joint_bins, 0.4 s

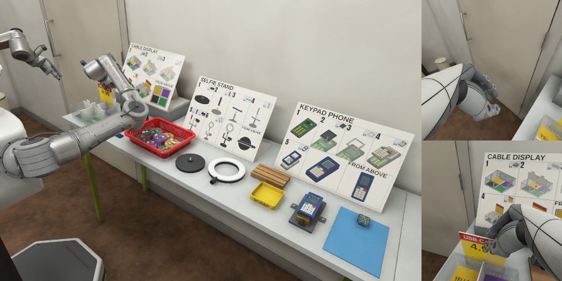R joints 88 19 -46 82 -132 77 -94, 657 213 152, 11 55 -83, 99 -5 10, 0, tips 17 43 134, 26 57 135, 7 57 135, -11 47 60. L joints 138 110 -113 121 -105 80 -74, 516 433 195, 44 -24 -87, -47 -88 0, 15, tips 16 -35 134, 26 -66 136, 7 -66 135, -11 -43 71. Torso joints 535. Base. Camera -169 -1055 705, 70 48 -52, 59 -80 5

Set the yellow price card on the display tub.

120 127 126 132 121 126 130 0 128 128 128 128 128 128 128 128 128 128 128 128 128 128 128 128 128 129 127 37 128 128 128 128 128 128 128 128 128 128 128 128 127 128 128 128
